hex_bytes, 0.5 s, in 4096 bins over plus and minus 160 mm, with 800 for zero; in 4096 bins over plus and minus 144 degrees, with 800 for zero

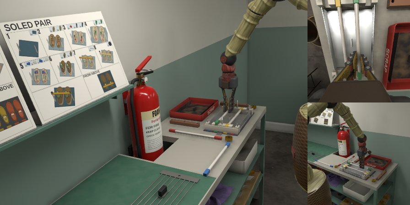R 355 590 1533, -1 100 0, -85 -1 52, 11. Base. Camera 645, -3 32 95, 100 9 0

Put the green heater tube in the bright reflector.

7FD7F3861800800800F23800800800
